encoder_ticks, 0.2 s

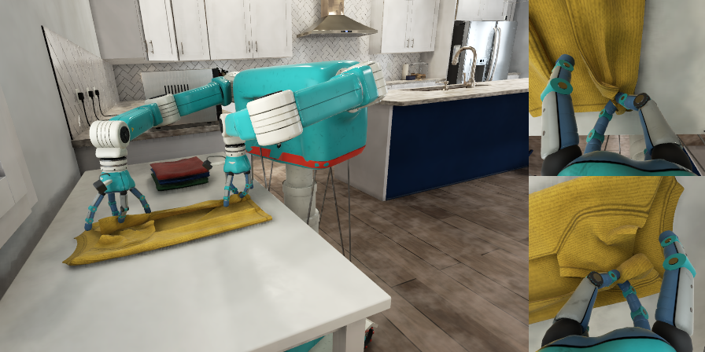R joints 82 19 -69 50 -103 80 -52, 602 -70 47, 11 4 -99, 16 -99 -3, 0, tips 0 -4 123, 75 0 122, 0 9 122, -75 0 121. L joints 85 20 -85 117 -102 82 47, 275 3 32, 1 1 -100, 39 -92 0, 0, tips 0 6 123, 75 0 122, 0 -6 122, -75 0 122. Torso joints 384. Base. Camera 767 710 374, -61 -72 -32, -75 66 -6
2982,2259,1261,2620,882,2958,1458,0,0,-4,123,75,0,122,0,9,122,-75,0,121,3013,2278,1078,3375,885,2983,2582,0,0,6,123,75,0,122,0,-6,122,-75,0,122,384,0,0,2048

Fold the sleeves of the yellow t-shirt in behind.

2976,2253,1258,2610,880,2943,1425,0,0,27,95,75,0,122,0,-29,83,-75,0,122,3005,2277,1075,3370,878,2983,2618,0,0,-22,97,76,0,122,0,31,83,-76,0,122,384,0,0,2048
